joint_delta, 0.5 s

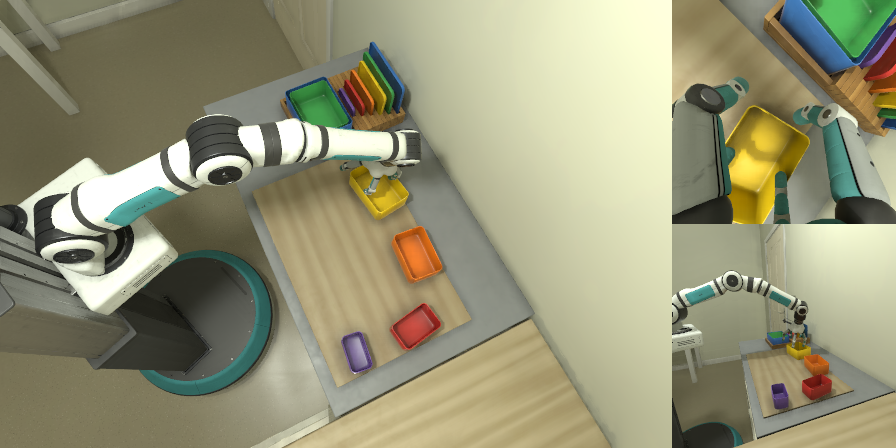R joints 28 61 58 25 71 -9, 700 -230 100, 9 41 -91, 87 -48 -13, 135, tips 0 -74 147, 29 -9 147, 44 61 147, -50 60 147, -77 -20 146. Torso joints 733. Base. Camera 227 -546 1104, 26 23 -94, 71 -71 2

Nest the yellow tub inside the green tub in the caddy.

R463409561513506548511t500500500i500500500m500499500r501520495l489484494 B500500500
